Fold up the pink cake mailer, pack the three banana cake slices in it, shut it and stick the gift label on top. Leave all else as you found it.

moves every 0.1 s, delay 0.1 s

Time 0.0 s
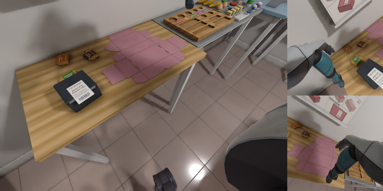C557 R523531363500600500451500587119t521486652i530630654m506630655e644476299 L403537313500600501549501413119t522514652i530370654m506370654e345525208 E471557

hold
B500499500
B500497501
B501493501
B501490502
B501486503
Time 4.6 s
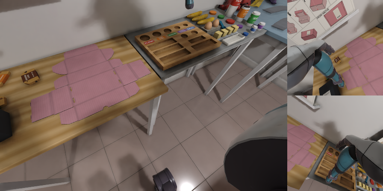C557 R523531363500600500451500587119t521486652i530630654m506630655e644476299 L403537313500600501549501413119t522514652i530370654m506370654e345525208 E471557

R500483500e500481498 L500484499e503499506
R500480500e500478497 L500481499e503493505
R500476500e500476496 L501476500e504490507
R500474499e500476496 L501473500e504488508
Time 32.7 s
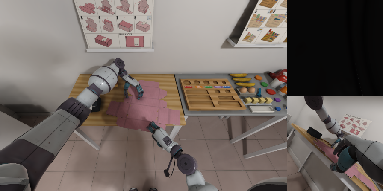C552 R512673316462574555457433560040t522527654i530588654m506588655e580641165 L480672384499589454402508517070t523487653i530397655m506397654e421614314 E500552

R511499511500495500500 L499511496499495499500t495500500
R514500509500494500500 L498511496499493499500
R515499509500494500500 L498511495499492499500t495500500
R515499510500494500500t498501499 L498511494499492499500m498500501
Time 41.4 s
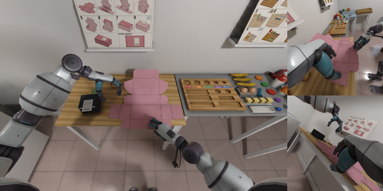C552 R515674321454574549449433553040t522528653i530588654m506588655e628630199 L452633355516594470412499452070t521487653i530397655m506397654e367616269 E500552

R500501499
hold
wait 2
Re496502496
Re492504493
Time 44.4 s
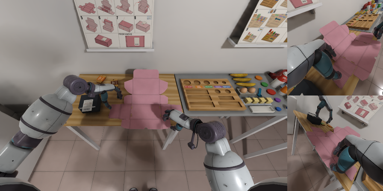C552 R539662327479596516444474579040t522528653i530588654m506588655e590649191 L454650356525596485448500415070t521487653i530397655m506397654e367624250 E500552

R526492544482504505500e516505572 L503522500503481502500
R526492543482504505500e515500570 L502522499503481502500
R526493542482504505500e513496567 L502521499503481502500
R526493542482504505500e511493565 L503521499503481502500
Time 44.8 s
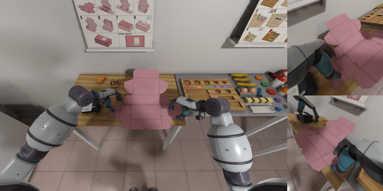C552 R550659342472596493450492586040t522528653i530588654m506588655e597651219 L455659356525597495472502404070t521487653i530397655m506397654e372631240 E500552

R524495541483504507500 L503523499502481502500
R521496541484503508500 L503521499502482502500
R513500539486503510500 L502514499502488502500
R504503537488503513500
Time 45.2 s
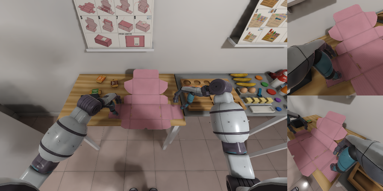C552 R558656358462588472454508588040t522528653i530588654m506588655e600648244 L456667356524597504497504400070t521487653i530397655m506397654e383640232 E500552

R498505535490503515500
R498505535491502516500 L500501500500500500500
R498506536491502516500e482493538
R499507536490503515500
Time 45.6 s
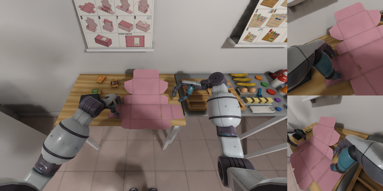C552 R558658372443572461454512588040t522528653i530588654m506588655e596645261 L456668356523597505499505400070t521487653i530397655m506397654e385642230 E500552

R498507535490503515500
R498507535490502515500
R492512532491499514500
R485516528491495512500
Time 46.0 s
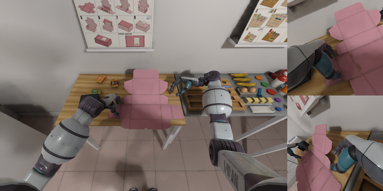C552 R556660387428551453453515587040t522528653i530588654m506588655e590639278 L456668356523597505499505400070t521487653i530397655m506397654e385642230 E500552

R481519523492492510500
R481519519494491508500
R483517515495492506500
R490510508497495503500
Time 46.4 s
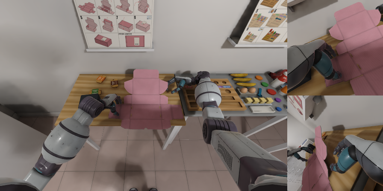C552 R549666395428534440441516579040t522528653i530588654m506588655e584628298 L456668356523597505499505400070t521487653i530397655m506397654e385642230 E500552

hold
R501501499
L500499499
hold
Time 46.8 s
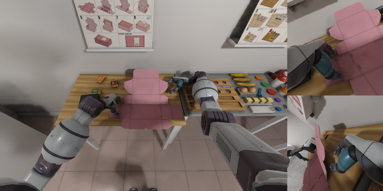C552 R547668396429532437439516577040t522528653i530588654m506588655e582621305 L456668356523597505499505400070t521487653i530397655m506397654e385642230 E500552

hold
R500501501
R500501501 L500499500
hold
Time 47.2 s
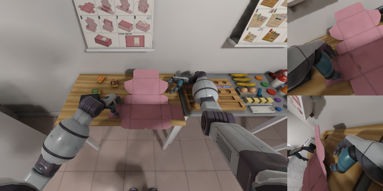C552 R548668396429532437439517577040t522528653i530588654m506588655e582621305 L456668356523597505499505400070t521487653i530397655m506397654e385642230 E500552

hold
hold
R483501499 L499507500
R466501497e487515489 L499513499
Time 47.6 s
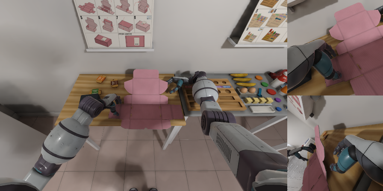C552 R547668397429532437439517577040t522528653i530588654m506588655e582621305 L455667356523597505499505400070t521487653i530397655m506397654e385642230 E500552

R455502497e486517487 L499516498
R456499499e485513490 L499513499
R456499500e481510493 L500511500
R460499498500501500500e482512490 L500514500
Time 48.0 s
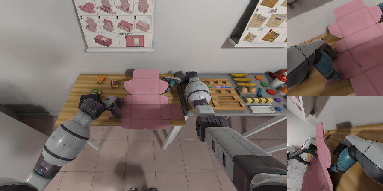C552 R530668396429532437439516577040t522528653i530588654m506588655e576627302 L455672356523597505499505400071t522488653i530397655m506397654e386642229 E500552

R476491490502504500500e500523472 L500515500
R492481479503507499500e515533454
R503476471505508498500e520537444 Lm499499501
R503476468506509498500t500500501e514534443 Lt499498500
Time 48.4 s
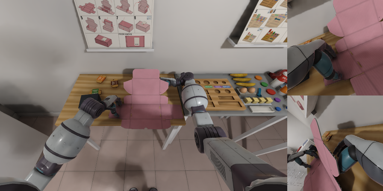C552 R521664391427536442443515581040t521528653i530588654m506588655e575635292 L455672357523597504499504400071t522489653i530397655m507398653e385642230 E500552

R504484466507511498500 L500514499t499498500m498498502
R504491464509513499500 Lt499498500
R505501466509515499500t500498500
R505508470509517499500
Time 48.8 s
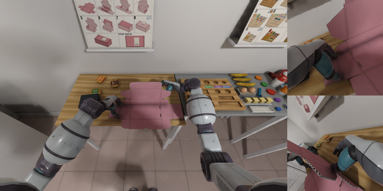C552 R522659377420544459458507590038t521530653i530588654m506588655e580648268 L455672356523597504499505400071t522488653i530397655m506397654e385642230 E500552

R505513476509517499500t500497500e500517436 Lm498499502
R504516481509516499500t499496500e505510443 Lt499498500
R503512489506510499500e506505464
Rt498496501 Lt498498501
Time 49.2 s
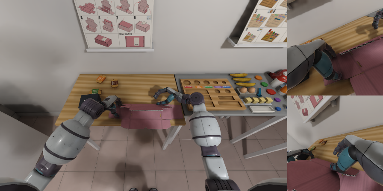C552 R524664369415550484479496598038t523529653i530588654m506588655e580655243 L455672357523597505499505400071t522488653i530397655m506397654e385642230 E500552

Rt498495501 Lm499499502
Rt497494501 Lm499499502
hold
Rt496494500 Lt499497500
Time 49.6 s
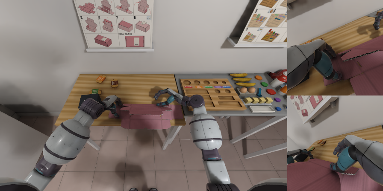C552 R524664368415550485480495598039t523529653i530588654m506588655e581655239 L455672357523597505499505400071t521488654i530397655m506398654e385642230 E500552

hold
R499502503500499500500 Lm499498502
R498499510497495500500t496494501
R497497517494490501500t496494501 Lm499497502
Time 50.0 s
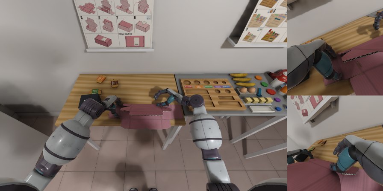C552 R524664368415550484479495598040t522528653i530588654m506588655e581655239 L455672357523597505499505400070t521488653i530397655m506397655e385642230 E500552

R497496523493487502500
R496498525492486502500t497498500
R496499526492486502500t498499500 Lm499497501
R498501526493487501500t499500499
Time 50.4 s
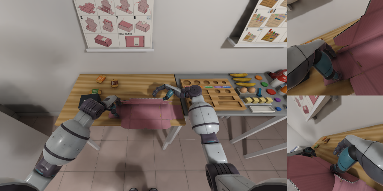C552 R522662375418544464462505592044t519524654i530588654m506588655e583651256 L455672356522597505499506400070t521488653i530397655m506397655e385642229 E500552

R505504528495492500500t500501499
R516507530 Lt498497500
R533506522t501502500
R548504511t502502500
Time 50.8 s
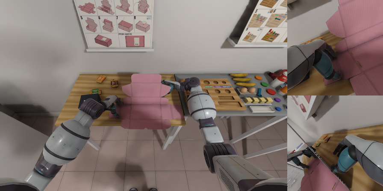C552 R527664386422541453453509588042t519525653i530588654m506588655e584643275 L455672356522597505499505400071t521488653i530397655m506397655e385642229 E500552

R556503504 Lt498496500
R553503503 Lm498496501
R534502503500500500500
hold
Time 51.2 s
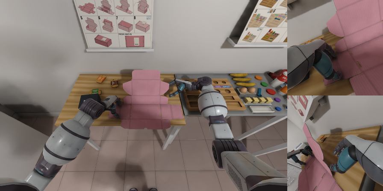C552 R548665387421542454454509588041t521527653i530588654m506588655e592638278 L455672357523597505499505400070t521487653i530397655m506397654e385642230 E500552

hold
hold
Lt499497500
hold
R500502502 Lm499497502
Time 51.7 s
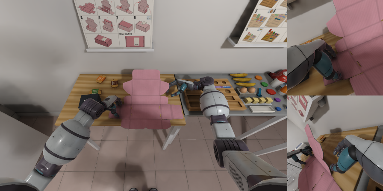C552 R549664387421542454453509588041t521527653i530588654m506588655e594637279 L455672356523597505499505400070t521487653i530397655m505396654e385642230 E500552

R499502503
Lm500497502
R499502502 Lt499496500
hold
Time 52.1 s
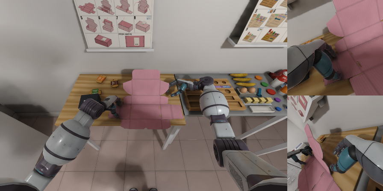C552 R549665388421542454453509588041t521527653i530588654m506588655e594637279 L455672356523597505499505400071t521488653i530397655m506397654e385642229 E500552

Lt499496500
R502499493504501499500 L500506500500501500500
R505495475510501496500 L502491500500504500500
R508491459515501494500 L505482501500509500500m499497501
R508487453517502494500 L509480501501515500500t500501500m500499500
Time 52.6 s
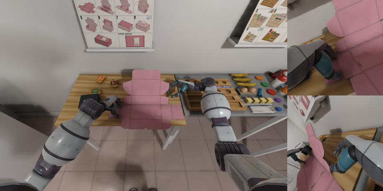C552 R550664383422546457454505589041t521527653i530588654m506588655e596640271 L455671355522597504497505400069t521485653i530397655m506395656e385642228 E500552

R508488451517502494500 L512488499501519501500t501503500m500502499
R505492450517501494500 L514495499501520501500
R501493451517501494500 L515497500500520501500m500502499
R497496451517501495500e496510436 L515499500500520500500t500501500
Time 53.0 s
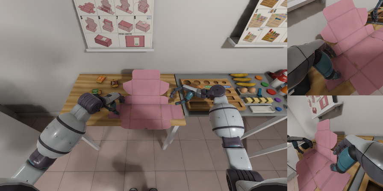C552 R553659365427563473456487589041t521527653i530588654m506588655e602646247 L460665356521598501473507404070t521486653i530397655m505395655e377636237 E500552

R492497451517501495500e490509436 L515500500500521500500
R486499451517501495500e486508437 L515500499501521501500
R480501452516501494500e482506437 L515501499501520501500
R477503454516501494500 L516501500500520501500
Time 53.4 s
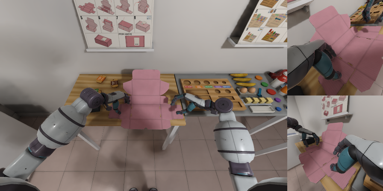C552 R551657346432573492456469584041t521527653i530588654m506588655e599650221 L466664356518598496447507416070t521487653i530397655m505396655e373631247 E500552

R475503456517501494500 L515501501500520501500
R474506458517501494500 L515502501500521501500
R470509461517501494500 L515502501501520501500
R466513467517501494500 L515501502501520501500
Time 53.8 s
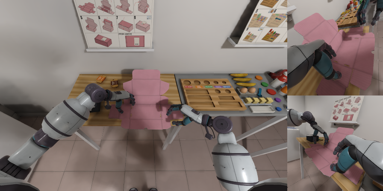C552 R541659329440579512454453576041t521527653i530588654m506588655e589650195 L472664356515599493425506434070t521487653i530397655m505396655e373627257 E500552

R463518475517501494500e479490456 L516502501500520501500
R462522485517501494500e489490467 L516502502500520501500
R462525493517502494500e499491477 L516503503500520501500
R461527497517502494500e498494485 L515504504500520501500
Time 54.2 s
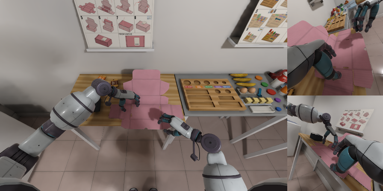C552 R527665320447579533450440563041t521527653i530588654m506588655e580647177 L479664356510599491409506458070t521487653i530397655m505396655e377626268 E500552

R469522497514501495500e502495491 L515503504501520501500
R484511499 L514503505501520501500
L517505506501518501500
R501501500 L523508508500515502500
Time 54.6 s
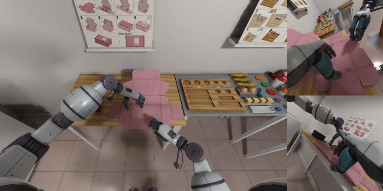C552 R515672319454574548447433552041t521527653i530588654m506588655e580645173 L485666358506599490401504485070t521487653i530397655m505396655e384625278 E500552

L522507507500510501500
L512503505
L502501501500501500500
hold
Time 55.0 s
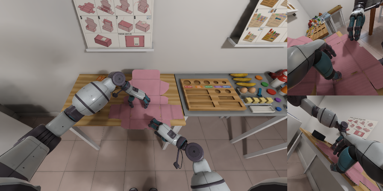C552 R515672319453574548448433553041t521527653i530588654m506588655e580645172 L491668360503599490400503501070t521487653i530397655m505396655e391625286 E500552

hold
R500501500
hold
R501500499 L501501500
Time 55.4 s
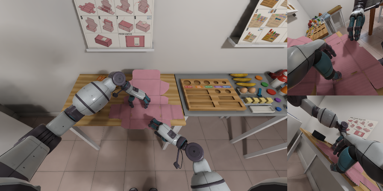C552 R515672319453574548447433552041t521527653i530588654m506588655e580645173 L492668360503599490400503501070t521487653i530397655m505396655e392625286 E500552

hold
hold
hold
R501508505 L501506500
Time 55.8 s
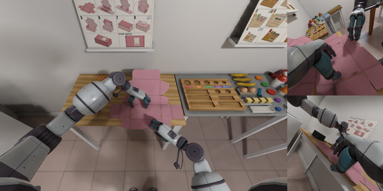C552 R516672319453574548447433552041t521527653i530588654m506588655e580645173 L492668360503599490400503501070t521487653i530397655m505396655e392625286 E500552

R503515512 L503512500
R503513522 L503515500
R502502528 L501513501
R500486519 L500512501
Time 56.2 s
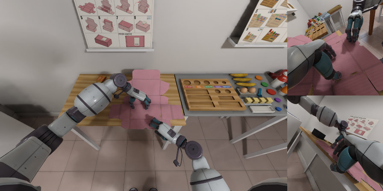C552 R516676324453574548448433552041t521527653i530588654m506588655e581647177 L493672360503599489400503501070t521487653i530397655m505396655e393626286 E500552

R500473506500499500500t500501500e502502506 L499514499
R499466504500498500500t500503500e504502507 L499514498
R499466511500496500500t500504500e509505518 L498514498
R500471521500492500500t500505500e518507535 Lm501500501
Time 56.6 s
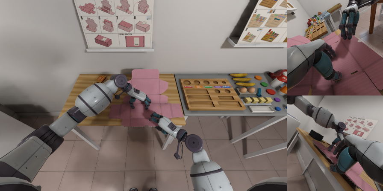C552 R516668329452574547447433552043t521524653i530588654m506588655e582649184 L493673362502600491400502501071t522488653i530397655m505397654e393626287 E500552

R500477528500489500500t500506499e523507548 Lt499499501
R500484534500487500500t499508499e524506558
R500493537500486500500t498509499e521505562 Lm501499502
R500504537500486500500t498509499e515504560
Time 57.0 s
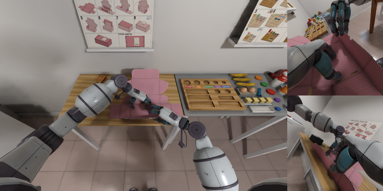C552 R516659338446574540440433544044t523524654i530588654m506588655e589651200 L493673362502600491400502500070t522488653i530397655m506397654e393626287 E500552

R499511535500488500500t498508499
R499509524500492500500t497507499
Rt496505499
Rt495502499 Lt498499500
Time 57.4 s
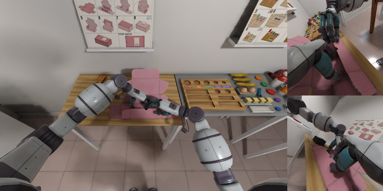C552 R516661349441574531434433534036t524532653i530588654m506588655e594652220 L493672361502600491400502500070t522487654i530397655m506397654e393626286 E500552

Rt495500500
Rt495498500
Rt496496500 Lm501498502
Rt495495500
R500502501500501500500t495494500
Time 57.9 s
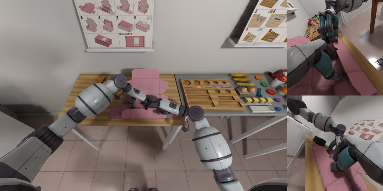C552 R516661349441574531434433534034t522533652i530588654m506588655e594652220 L493672362502600491400502500070t522487653i530397655m506397654e393626286 E500552

R500497493499506498500t495494501
R499493484498511497500t496494501 Lt497500500
R499492476499514498500t498494501
R500496472500515499500
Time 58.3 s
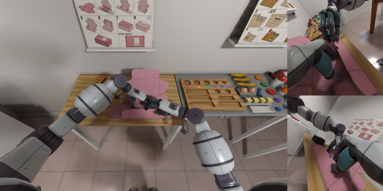C552 R516659346445576534435435540039t519529653i530588654m506588655e594652214 L493672361503600491400503500070t522487653i530397655m506397655e393626286 E500552

R503499471500514500500
R507500472500512500500t501499500e481494447 Lm500497501
R516495475500508500500t503502500
R522491478 Lt497500499
